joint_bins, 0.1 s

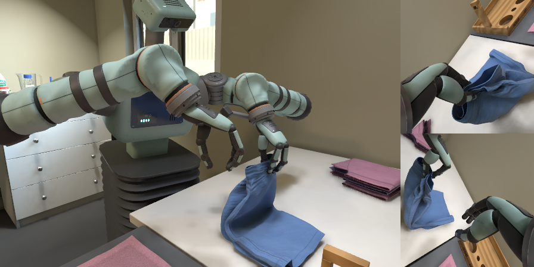R joints 85 52 -47 103 97 -82 43, 574 -55 202, 6 6 -100, 68 73 9, 24, tips 13 21 104, 18 58 105, 3 58 105. L joints 80 52 -50 118 96 -126 124, 531 119 143, -5 -1 -100, -99 -13 5, 0, tips 13 -29 105, 18 -42 105, 3 -41 106. Torso joints 150. Base. Camera 945 -311 366, -84 49 -23, 50 87 1

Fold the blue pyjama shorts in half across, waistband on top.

131 123 126 125 127 127 129 77 128 128 128 128 128 128 128 128 128 125 132 131 130 129 129 128 0 128 128 128 128 128 128 128 128 128 128 128 126 126
